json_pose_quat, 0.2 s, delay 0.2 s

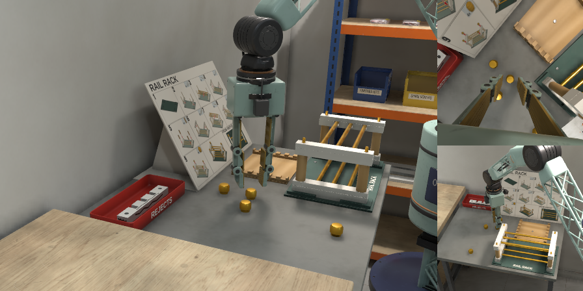R 829 -247 860, -1 0 -100, -82 57 1, 45. Base. Camera 1700 452 1316, -69 -65 -32, -69 72 3
{"arm": {"position": [0.829, -0.247, 0.860], "rotation": [0.005, 0.465, -0.885, -0.004], "gripper": 0.045}, "base": [0.000, 0.000, 0.000]}

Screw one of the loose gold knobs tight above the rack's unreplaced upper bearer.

{"arm": {"position": [0.828, -0.246, 0.855], "rotation": [0.003, 0.464, -0.886, -0.001]}}
